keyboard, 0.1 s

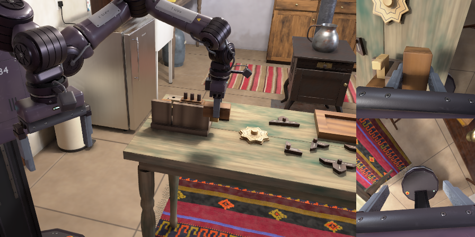R -229 376 539, 0 100 0, -72 0 -69, 110. L 141 524 1004, 0 100 -1, -23 0 -97, 43. Base. Camera 660, 1 49 87, 100 -1 0

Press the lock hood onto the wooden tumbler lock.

L> a12 r9 w16 e1 x10
